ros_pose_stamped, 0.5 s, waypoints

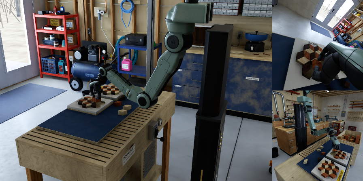R 687 -150 88, 0 3 -100, 86 -51 -2, 13, tips 23 34 129, 23 78 131, 8 54 76, -13 52 67. Base. Camera -304 1361 827, 39 -85 -36, -91 -41 0
pose: {position: {x: 0.6870, y: -0.1498, z: 0.0881}, orientation: {x: -0.869, y: -0.495, z: -0.005, w: 0.013}}
gripper: {position: 0.0130}
thumb: {thumb_x: 0.0225, thumb_y: 0.0336, thumb_z: 0.1290}
index: {index_x: 0.0232, index_y: 0.0775, index_z: 0.1311}
middle: {middle_x: 0.0081, middle_y: 0.0539, middle_z: 0.0757}
ring: {ring_x: -0.0134, ring_y: 0.0515, ring_z: 0.0675}
base: {forward: 0.0000, left: 0.0000, turn_left: 0.000}

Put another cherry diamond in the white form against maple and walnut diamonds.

pose: {position: {x: 0.6868, y: -0.1472, z: 0.0809}, orientation: {x: -0.870, y: -0.493, z: 0.002, w: -0.010}}
gripper: {position: 0.0000}
thumb: {thumb_x: 0.0228, thumb_y: 0.0393, thumb_z: 0.1267}
index: {index_x: 0.0244, index_y: 0.0696, index_z: 0.1272}
middle: {middle_x: 0.0081, middle_y: 0.0531, middle_z: 0.0764}
ring: {ring_x: -0.0133, ring_y: 0.0511, ring_z: 0.0677}
base: {forward: 0.0001, left: 0.0000, turn_left: 0.000}
